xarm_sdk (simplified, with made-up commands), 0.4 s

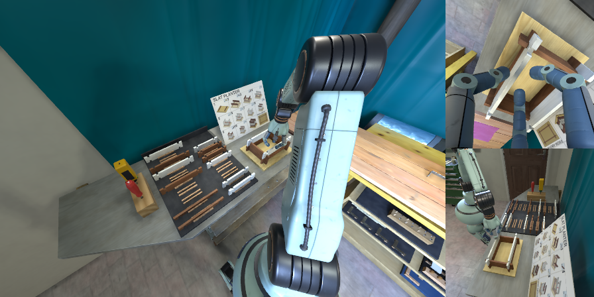R 320 -366 146, -1 -1 -100, 100 1 -1, 32, tips 0 -24 147, 21 12 146, -21 12 146. Base. Head -36 47. Camera 36 163 691, 55 -40 -73, -59 -81 0
arm.set_servo_cartesian([319.9, -365.7, 146.4, -179.2, 0.7, 90.4])
arm.set_gripper_position(193)
arm.move_thumb(0.0, -24.0, 146.7)
arm.move_index(21.1, 11.7, 146.5)
arm.move_middle(-21.2, 11.9, 146.3)
base.move(0.0, 0.0, 0.0)
head.move(-36.0, 47.1)

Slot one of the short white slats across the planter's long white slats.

arm.set_servo_cartesian([305.1, -263.1, 138.7, -179.1, 0.6, 90.4])
arm.set_gripper_position(194)
arm.move_thumb(0.0, -24.2, 146.7)
arm.move_index(21.3, 11.7, 146.4)
arm.move_middle(-21.4, 11.9, 146.2)
base.move(-0.2, 0.2, 0.0)
